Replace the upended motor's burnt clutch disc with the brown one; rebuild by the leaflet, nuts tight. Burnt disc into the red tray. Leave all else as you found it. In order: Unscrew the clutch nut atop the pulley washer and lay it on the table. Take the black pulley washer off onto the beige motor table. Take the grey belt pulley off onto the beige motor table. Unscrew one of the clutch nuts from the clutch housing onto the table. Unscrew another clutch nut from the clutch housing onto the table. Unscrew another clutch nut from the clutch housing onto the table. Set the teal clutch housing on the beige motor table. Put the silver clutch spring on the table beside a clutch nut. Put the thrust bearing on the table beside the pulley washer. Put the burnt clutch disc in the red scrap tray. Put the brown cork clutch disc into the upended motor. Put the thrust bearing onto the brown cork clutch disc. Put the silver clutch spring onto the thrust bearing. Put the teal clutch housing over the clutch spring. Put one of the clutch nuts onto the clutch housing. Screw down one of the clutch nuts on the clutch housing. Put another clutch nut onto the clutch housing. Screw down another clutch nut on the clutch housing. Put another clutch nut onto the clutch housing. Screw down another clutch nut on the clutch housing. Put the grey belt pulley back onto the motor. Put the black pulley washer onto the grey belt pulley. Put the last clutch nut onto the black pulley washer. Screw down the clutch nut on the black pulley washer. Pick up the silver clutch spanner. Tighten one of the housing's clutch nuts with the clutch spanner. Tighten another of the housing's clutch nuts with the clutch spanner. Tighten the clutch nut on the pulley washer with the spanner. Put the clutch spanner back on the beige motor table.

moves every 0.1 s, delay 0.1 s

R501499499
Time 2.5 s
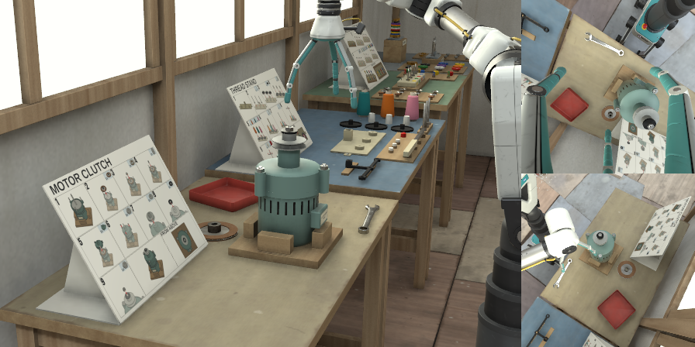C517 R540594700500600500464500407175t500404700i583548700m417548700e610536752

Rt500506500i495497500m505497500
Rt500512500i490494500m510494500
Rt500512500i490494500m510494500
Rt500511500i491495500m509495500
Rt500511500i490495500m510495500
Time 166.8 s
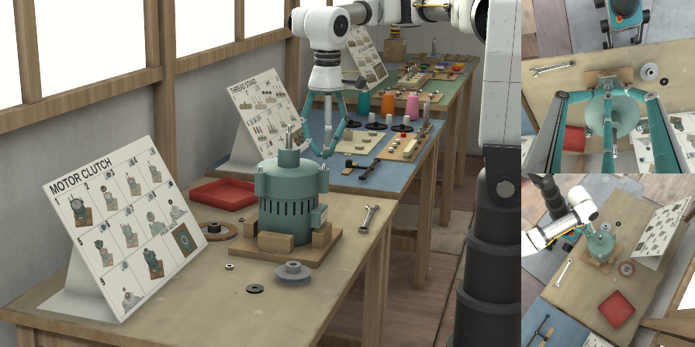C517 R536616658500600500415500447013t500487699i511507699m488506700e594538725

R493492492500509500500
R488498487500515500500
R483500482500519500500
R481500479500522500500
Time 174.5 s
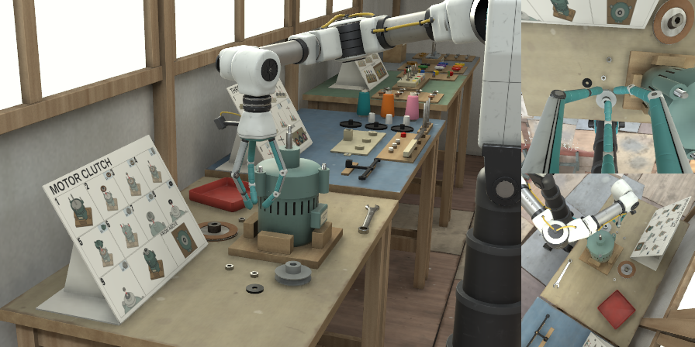C517 R498635626500600499575501566025t500481700i516509699m483510699e554556695

R503473512500523499500
R504474512500523499500
R504474513500523500500
R504474514501523500500
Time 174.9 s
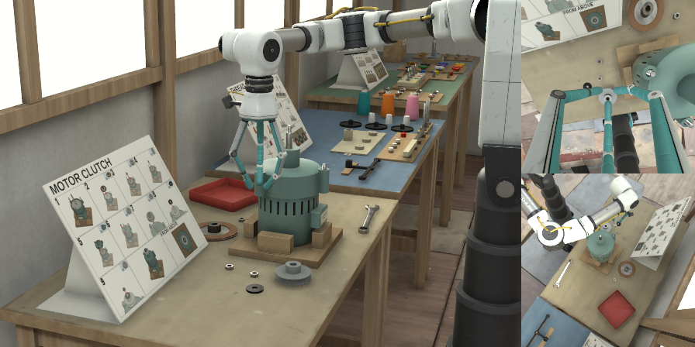C517 R499626631500600499591500542025t500481700i516510699m483510699e556553698

R504475515500523500500
R505476515500523500500
R505476516500523500500
R505476517501523499500
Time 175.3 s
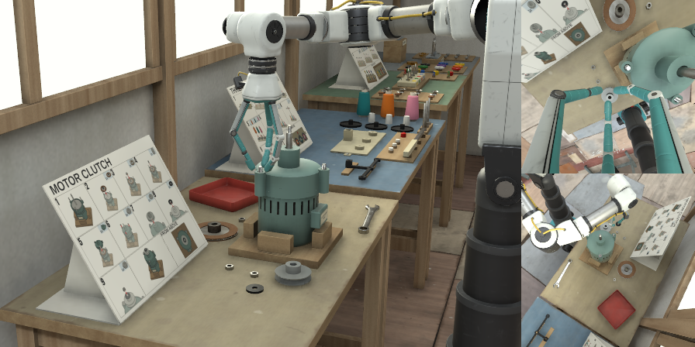C517 R500618636500600499598501518025t500481700i516509699m483510699e559549702

R505476517500523499500
R505477517500523500500
R506478518500523500500
R505478518501523500500
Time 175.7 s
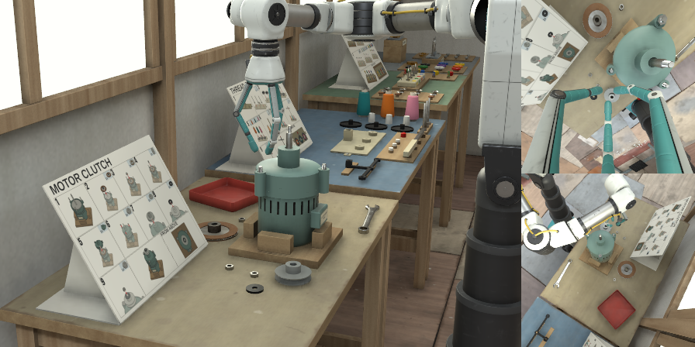C517 R502609643500600499599500486025t500481700i516510699m483510699e563546706

R505478518501523499500
R505478518500523499500
R505479519500523500500
R506480520500523500500
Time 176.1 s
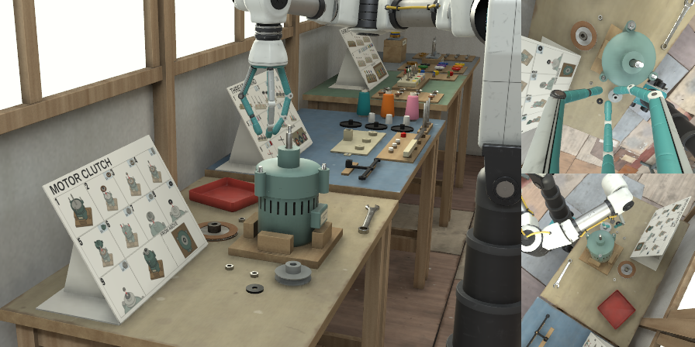C517 R504601650500600499591500458025t500481700i516510699m483510699e567543710

R506482520500523500500
R506484521500523500500
R506487522501523500500
R506490523501523500500
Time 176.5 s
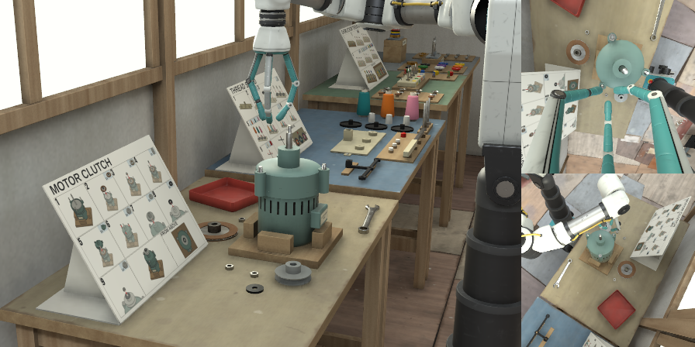C517 R505596657500600499577500437025t500481700i516510699m483510699e572540714

R507493524500523500500
R507495526500523500500
R508497527500523499500e519496511
R507499527500523499500
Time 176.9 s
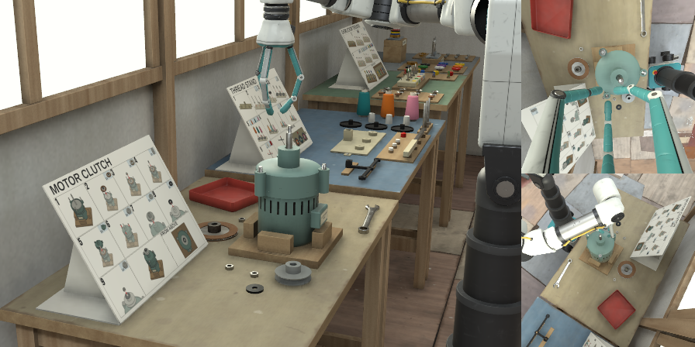C517 R508593667499600499553500415025t500481700i516510699m483510699e578539718

R507502525500523500500
R507506524501523500500
R506511521501523500500
R505516518500523500500
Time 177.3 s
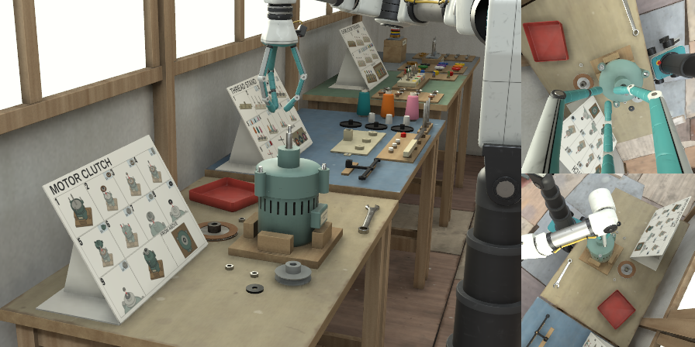C517 R510594677500600500527500404025t500481700i516510699m483510699e585538721

R504520516500523500500
R504522514500523500500
R504522511501523500500
R504522509500523500500
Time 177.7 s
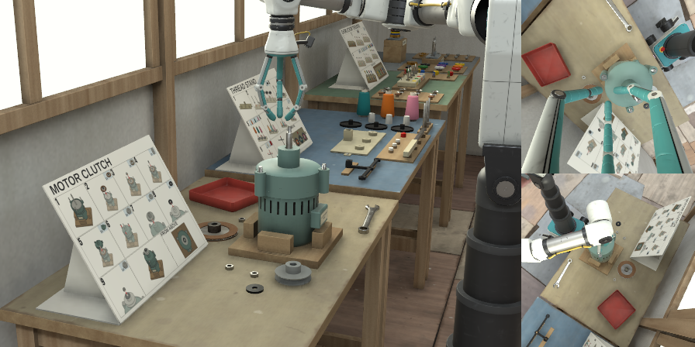C517 R511602683500600500499500400025t500481700i516510699m483510699e589541723

R503523507500523500500
R503526507500521500500
R502529505501518500500
R502528503501511500500
